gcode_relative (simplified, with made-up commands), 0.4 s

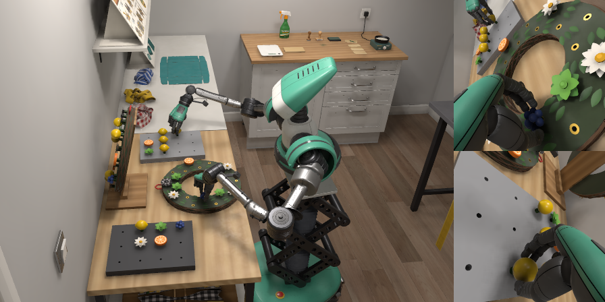R 557 -451 62, 25 -11 -96, 42 91 0, 33, tips 15 20 125, 24 67 126, 6 69 126, -10 40 66, -22 39 59. L 460 87 57, 19 1 -98, -10 99 0, 33, tips 15 -20 125, 24 -67 125, 6 -69 125, -10 -43 56, -22 -42 51. Base. Camera 583 1560 1271, -12 -82 -56, -99 13 2

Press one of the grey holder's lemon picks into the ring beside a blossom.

T1 G91 G1 X0.1 Y0.5 Z11.9 A0.0 B0.0 C0.0 S18.0
T1 M100 (thumb) 0.8 6.7 -1.5
T1 M100 (index) 0.2 1.9 -0.3
T1 M100 (middle) 0.1 -0.9 -0.8
T1 M100 (ring) 0.1 -0.1 -1.7
T1 M100 (little) 0.3 -0.1 -1.5
T2 G91 G1 X1.3 Y1.5 Z39.2 A0.1 B0.2 C0.2 S44.7
T2 M100 (thumb) 0.1 2.6 0.1
T2 M100 (index) 0.0 -7.4 0.0
T2 M100 (middle) 0.0 -6.4 0.0
T2 M100 (ring) 0.1 1.9 4.3
T2 M100 (little) 0.1 1.6 3.1
